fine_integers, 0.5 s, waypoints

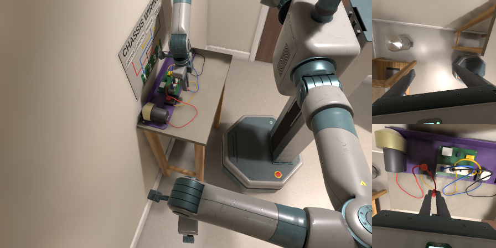R 517 -2 953, -5 2 -100, -27 -96 -1, 14. L 461 595 1096, 0 0 -100, 0 -100 0, 128. Base. Camera 432 701 1874, 7 -48 -88, -100 -5 -5
51692,-181,95253,-30949,4254,765,1443,46111,59534,109598,31393,-6,-36,12800,0,0,0

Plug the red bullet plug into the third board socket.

55246,-8521,96170,-30945,4199,-6643,41,46113,59532,109594,31406,-5,-17,12800,12,0,0
